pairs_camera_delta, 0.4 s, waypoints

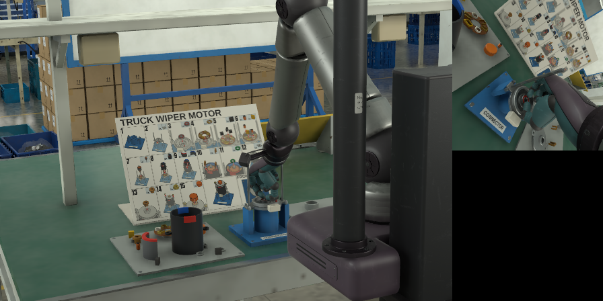R 103 125 1888, 23 90 36, -55 -18 82, 3, tips 17 34 106, 18 60 107, 7 43 75, -10 40 66, -22 39 59. Base. Camera 662, -3 -97 -24

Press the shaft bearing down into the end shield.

position x=+1 y=+1 z=+0 rotation rx=-0.3 ry=+0.1 rz=-0.2 grip=+1 thumb thumb_x=+0 thumb_y=-1 thumb_z=+1 index index_x=-1 index_y=+1 index_z=+1 middle middle_x=+0 middle_y=+0 middle_z=+0 ring ring_x=+0 ring_y=+0 ring_z=+0 little little_x=+1 little_y=+1 little_z=-1 | base forward=+0 left=+0 turn_left=+0.0
